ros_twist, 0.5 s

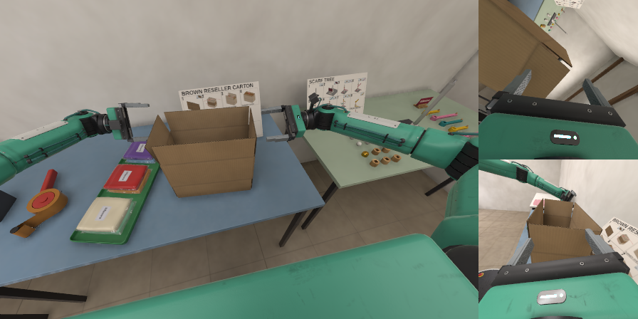R 607 -213 309, 12 99 -9, 95 -9 29, 107. L 721 208 298, -6 -100 -6, 47 -8 88, 108. Base. Head -11 49. Camera 133 -16 698, 64 -13 -75, -20 -98 0

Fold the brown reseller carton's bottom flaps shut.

right_twist: {linear: {x: -0.085, y: 0.009, z: 0.062}, angular: {x: 0.06, y: 1.51, z: -0.10}}
right_gripper: {position: 0.107}
left_twist: {linear: {x: 0.022, y: -0.005, z: 0.082}, angular: {x: 0.20, y: 0.98, z: 0.07}}
left_gripper: {position: 0.108}
cmd_vel: {linear: {x: 0.000, y: 0.000}, angular: {z: 0.000}}
head: {pan: 0.00, tilt: 0.00}
